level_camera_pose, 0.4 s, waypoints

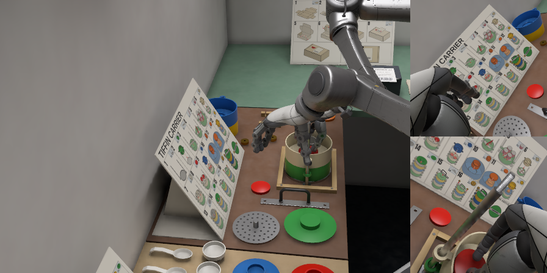R 240 842 1260, -2 100 0, -94 -2 35, 4, tips 16 36 134, 17 64 135, 7 47 80, -11 43 71. L 140 687 1016, 0 100 0, 80 0 -59, 104, tips 9 10 133, 25 -112 135, 6 -113 135, -11 -113 131. Base. Camera 950, -4 53 85, 100 7 0
R560710565498600500406498535004t500500500i500500500m500500500r500500500 L535672504500600500580500441104t500500500i500500500m500500500r500500500 B500500500

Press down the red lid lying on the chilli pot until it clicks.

R560712565499600500406499535008t499497501i499505501m499500500
